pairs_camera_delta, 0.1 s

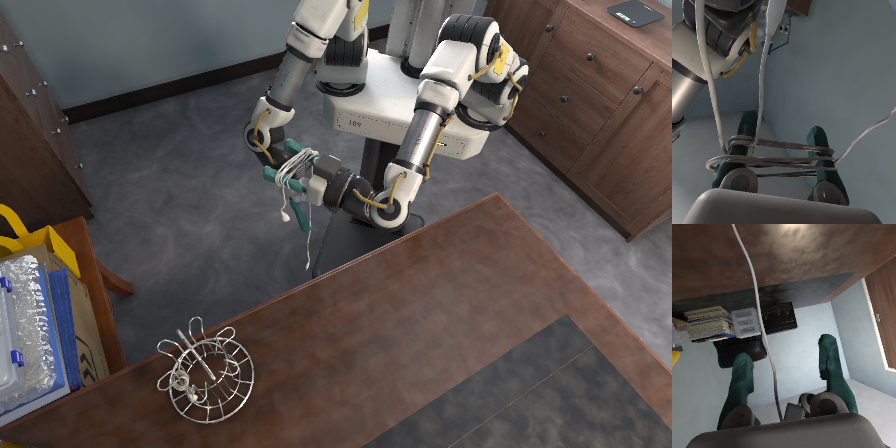R -30 -18 830, 58 81 10, 71 -55 44, 72. L -89 -104 679, -89 -43 12, -43 73 -53, 54. Camera 948, 6 -57 -82

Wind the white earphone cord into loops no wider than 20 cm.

R: position x=+0 y=+0 z=+0 grip=-40 | L: position x=+0 y=+0 z=+0 grip=+1
